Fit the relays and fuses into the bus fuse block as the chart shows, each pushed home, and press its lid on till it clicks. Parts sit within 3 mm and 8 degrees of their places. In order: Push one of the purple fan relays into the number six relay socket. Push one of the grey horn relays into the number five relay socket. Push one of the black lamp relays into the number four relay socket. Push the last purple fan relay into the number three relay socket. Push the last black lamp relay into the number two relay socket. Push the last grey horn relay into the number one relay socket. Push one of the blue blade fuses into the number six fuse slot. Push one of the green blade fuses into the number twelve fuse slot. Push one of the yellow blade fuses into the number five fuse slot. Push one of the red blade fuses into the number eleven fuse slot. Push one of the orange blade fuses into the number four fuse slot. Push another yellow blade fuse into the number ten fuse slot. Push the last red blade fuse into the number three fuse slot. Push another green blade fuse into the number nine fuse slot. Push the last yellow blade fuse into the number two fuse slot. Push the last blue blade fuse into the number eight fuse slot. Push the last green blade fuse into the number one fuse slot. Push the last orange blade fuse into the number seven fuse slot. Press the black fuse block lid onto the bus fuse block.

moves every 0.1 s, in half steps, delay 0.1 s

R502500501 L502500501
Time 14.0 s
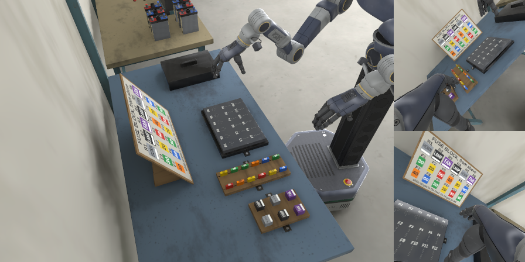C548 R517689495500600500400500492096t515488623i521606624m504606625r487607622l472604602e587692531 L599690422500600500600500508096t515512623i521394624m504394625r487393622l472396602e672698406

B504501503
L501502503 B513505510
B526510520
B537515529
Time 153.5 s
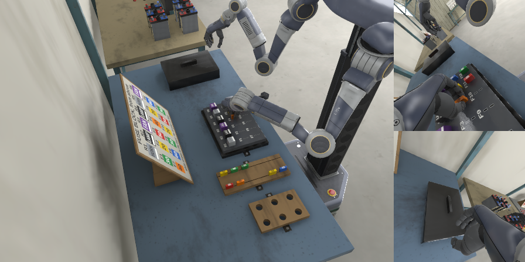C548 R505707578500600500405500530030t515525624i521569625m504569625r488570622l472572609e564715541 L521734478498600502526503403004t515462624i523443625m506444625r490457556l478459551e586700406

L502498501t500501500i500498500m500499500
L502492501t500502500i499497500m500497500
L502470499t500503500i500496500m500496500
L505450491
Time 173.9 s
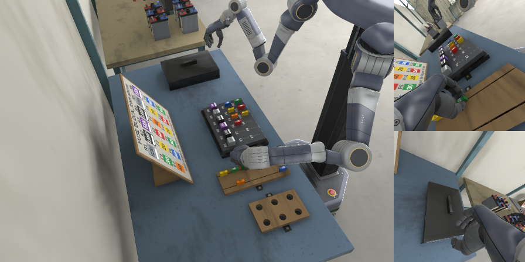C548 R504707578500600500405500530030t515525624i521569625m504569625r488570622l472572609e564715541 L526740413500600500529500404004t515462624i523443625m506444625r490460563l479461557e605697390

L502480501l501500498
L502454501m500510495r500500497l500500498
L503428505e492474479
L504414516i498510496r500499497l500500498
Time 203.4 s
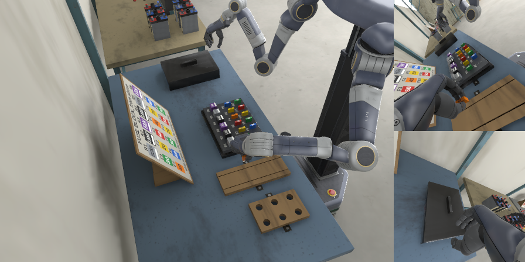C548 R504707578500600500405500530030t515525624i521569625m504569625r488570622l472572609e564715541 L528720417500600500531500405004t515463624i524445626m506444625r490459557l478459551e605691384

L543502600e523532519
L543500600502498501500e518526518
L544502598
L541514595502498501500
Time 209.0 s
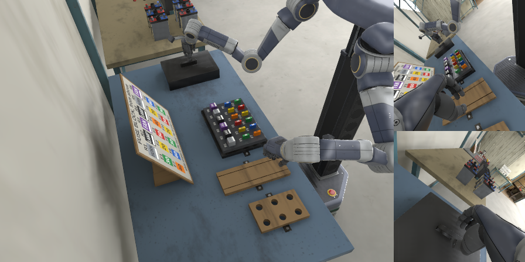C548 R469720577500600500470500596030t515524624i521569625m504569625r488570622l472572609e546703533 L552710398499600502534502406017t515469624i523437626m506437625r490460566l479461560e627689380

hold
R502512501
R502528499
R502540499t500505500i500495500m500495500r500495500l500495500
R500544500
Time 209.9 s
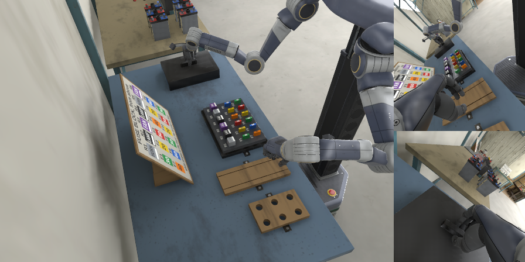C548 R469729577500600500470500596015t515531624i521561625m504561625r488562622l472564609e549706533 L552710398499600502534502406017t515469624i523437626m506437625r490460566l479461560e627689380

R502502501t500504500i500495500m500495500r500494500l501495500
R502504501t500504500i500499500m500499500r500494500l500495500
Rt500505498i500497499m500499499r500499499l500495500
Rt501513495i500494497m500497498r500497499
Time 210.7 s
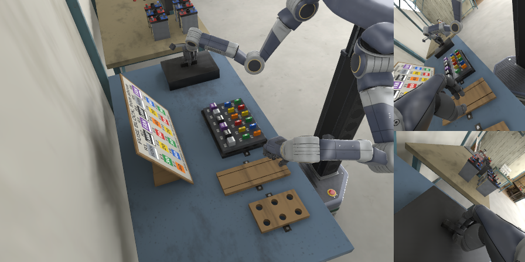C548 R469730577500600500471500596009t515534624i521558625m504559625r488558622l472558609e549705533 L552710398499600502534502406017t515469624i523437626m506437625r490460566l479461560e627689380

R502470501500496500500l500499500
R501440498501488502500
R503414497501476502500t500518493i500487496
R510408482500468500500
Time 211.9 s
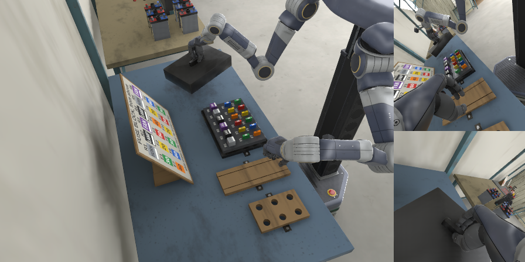C548 R485706544499600501419499558009t517535624i521560626m504559625r488557622l472556609e560712527 L552710398499600502534502406017t515469624i523437626m506437625r490460566l479461560e627689380

R543500411500466500500
R543500412500466500500
R543500412498464499500
R543500412498464499500
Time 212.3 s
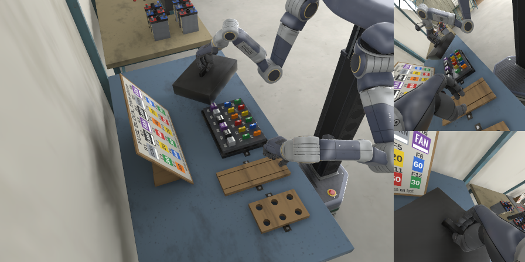C548 R494706524498600501406498534009t516535624i521559626m504559625r487557622l472556609e568715526 L552710398499600502534502406017t515469624i523437626m506437625r490460566l479461560e627689380

R543500412500464500500
R543500412500464500500
R543500412500464500500
R544500413500464500500
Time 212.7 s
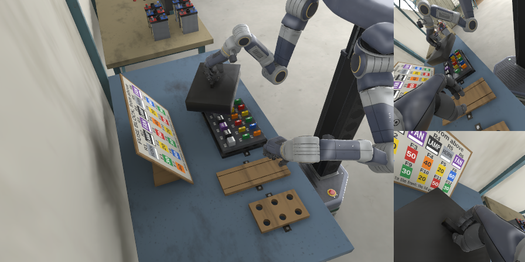C548 R503706505498600501400498507009t516535624i521559626m504559625r487557622l472556609e573716525 L552710398499600502534502406017t515469624i523437626m506437625r490460566l479461560e627689380

R544500413498466499500
R543500412498464499500
R543500412500464500500
R541500416500466500500
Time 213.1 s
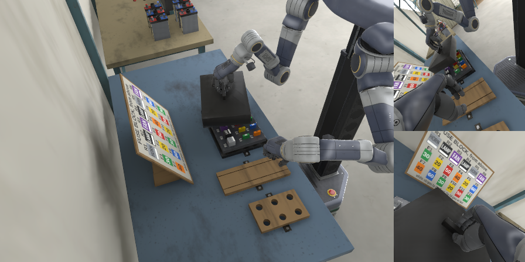C548 R512706485498600501402498480009t516535624i521559626m504559625r487557622l472556609e574716523 L552710398499600502534502406017t515469624i523437626m506437625r490460566l479461560e627689380

R537502423498468499500
R529510444498476499500t497518493i499487495r501496498l500499500
R518518468499488502500
R508526488
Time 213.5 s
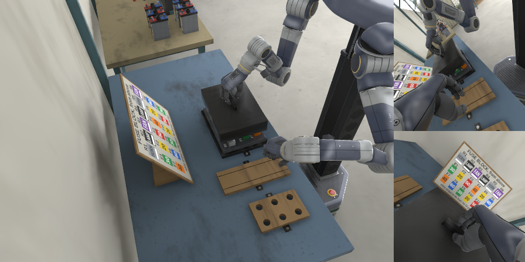C548 R518709472498600500407498463009t516535624i521559626m504558625r488556622l472556609e576716522 L552711398499600502534502406017t515469624i523437626m506437625r490460566l479461560e627689380

R505530497
R502528501498500499500
R501528502
R501522504
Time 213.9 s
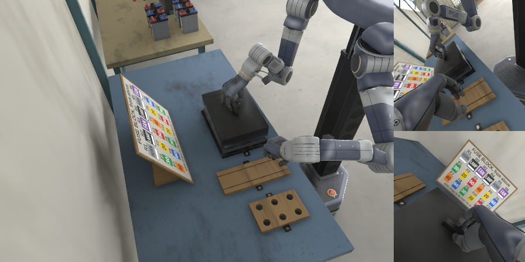C548 R519715471498600500407498463009t516535624i521559626m504558625r488556622l472555609e579718526 L552710398499600502534502406017t515469624i523437626m506437625r490460566l479461560e627689380

hold
hold
hold
R502504501498498501500
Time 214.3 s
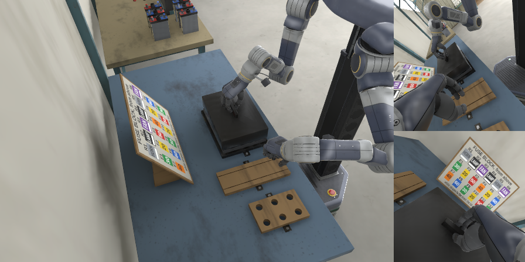C548 R519716472498600500407498463009t516535624i521559626m504558625r488556622l472555609e580718527 L552710398499600502534502406017t515469624i523437626m506437625r490460566l479461560e627689380

R503508503497498503500
R503508503497498503500
R504508501497498503500
R503512503r500497499l501500500
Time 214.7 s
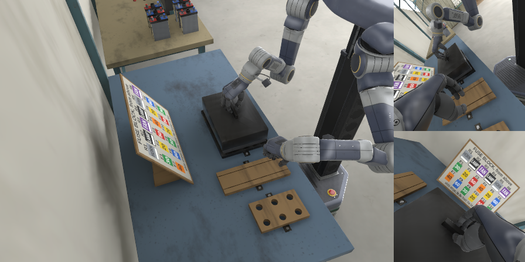C548 R519718472496600497408495462009t516535624i521559625m504558625r488556622l472555609e582719529 L552710398499600502534502406017t515469624i523437626m506437625r490460566l479461560e627689380

R501512502
R501514502
R502516501
R502510501
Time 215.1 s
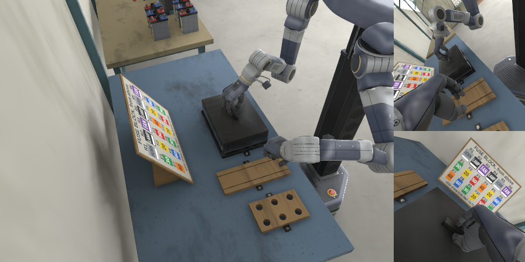C548 R519722472496600497408495462009t516535624i521559625m504558625r488557622l473556609e584720531 L552710398499600502534502406017t515469624i523437626m506437625r490460566l479461560e627689380

hold
hold
R501508502
R501516502t497518494l500499499
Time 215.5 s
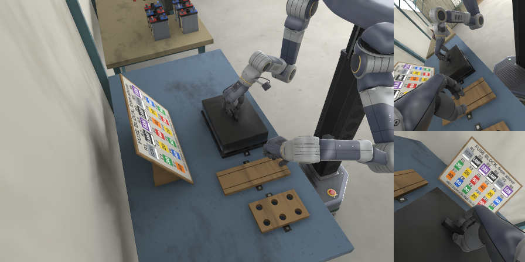C548 R519723472496600497408495462009t516535624i521559625m504558625r488557622l473556609e584720532 L552710398499600502534502406017t515469624i523437626m506437625r490460566l479461560e627689380

R501520502
R501522502
R504528501
R504536501
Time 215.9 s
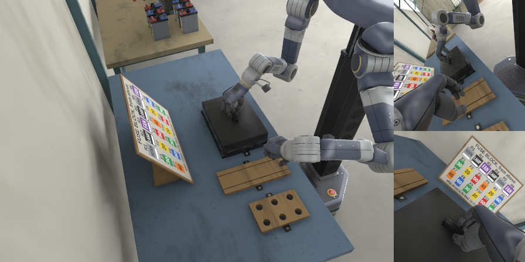C548 R519725472494600496408493462008t515535624i521558625m504558625r488556622l472555609e586720533 L552710398499600502534502406017t515469624i523437626m506437625r490460566l479461560e627689380

R502538501t502520492i499490496l501500500
hold
hold
hold
R502520501t502515496i500492498r500498499l500501500
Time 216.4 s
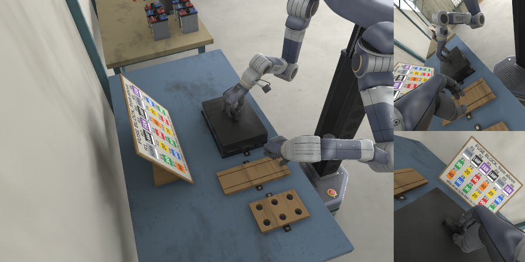C548 R519725472494600496408493462008t515535623i520559625m504558624r488556622l473556609e586720534 L552710398499600502534502406017t515469624i523437626m506437625r490460566l479461560e627689380

R502506501t501505499i500497500m500499500r500499500l499500500
R502500501t500499500i500501500m500501500r500501500l500501500
R502494501t499498500i500502500m500502500r500502500l500502500
R502474501t500497500i500503500m500503500r500503500l500504500
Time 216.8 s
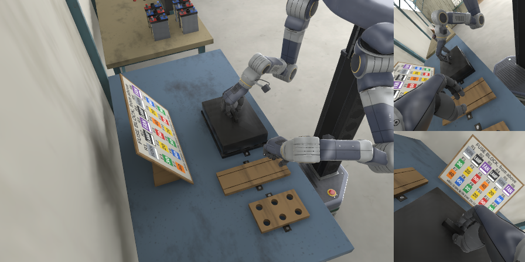C548 R519725472496600497408495462012t515533624i520560625m504559625r487557622l472557609e585720532 L552711398499600502534502406017t515469624i523437626m506437625r490460566l479461560e627689380

R501452504t500497500i500504500m500504500r500504500l500505500
R496438520t500493500i500507500m500508500r500510500l500511500
R491434539i500506500m500508500r500510500
R484450562i500505500l500508500
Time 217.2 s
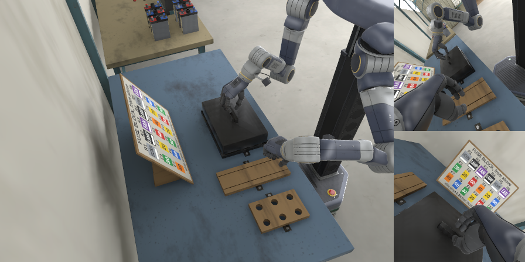C548 R518713474495600497408495462023t515527624i521566625m504565625r487565622l472566609e579718527 L552710398499600502534502406017t515469624i523437626m506437625r490460566l479461560e627689380

R479472579l500504500
R475486591
R475492593
R475494591
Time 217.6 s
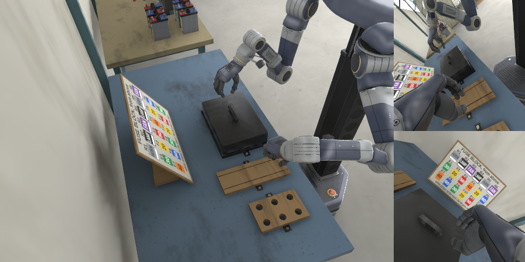C548 R513707492495600497408495462029t515525624i521569625m504569625r487570622l472571609e578718530 L552710398499600502534502406017t515469624i523437626m506437625r490460566l479461560e627689380

R476492589
R476492589
R477492585
R482496568500500500500
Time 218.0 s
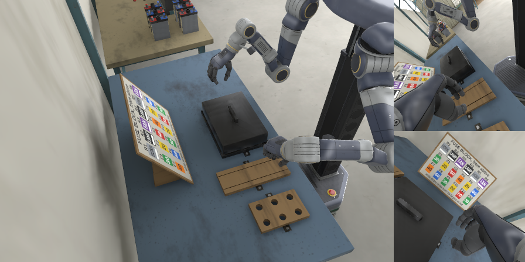C548 R507705511495600497408495462030t515525624i521569625m504569625r487570622l472571609e574718532 L552710398499600502534502406017t515469624i523437626m506437625r490460566l479461560e627689380

R488498547
R495498525
hold
R502502501
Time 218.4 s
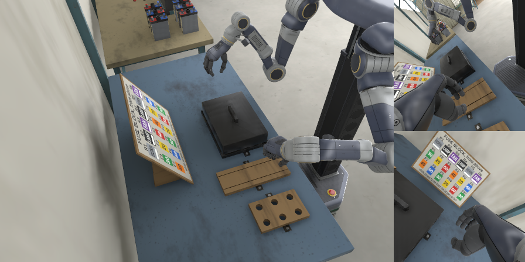C548 R504704520496600497408495461030t515525624i521569625m504569625r487570622l472571609e572717533 L552710398499600502534502406017t515469624i523437626m506437625r490460566l479461560e627689380

hold
hold
hold
hold
